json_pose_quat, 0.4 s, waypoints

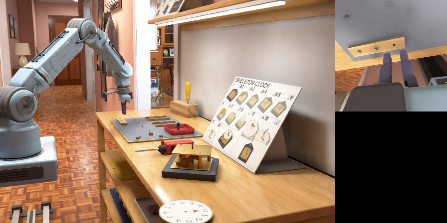R 513 385 75, 0 0 -100, -1 -100 0, 16. Base. Camera 171 -1255 387, 32 93 -19, 94 -33 0
{"arm": {"position": [0.513, 0.385, 0.075], "rotation": [0.000, -1.000, 0.005, -0.002], "gripper": 0.016}, "base": [0.000, 0.000, 0.000]}

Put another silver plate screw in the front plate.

{"arm": {"position": [0.509, 0.431, 0.071], "rotation": [0.002, -1.000, 0.004, -0.003]}}
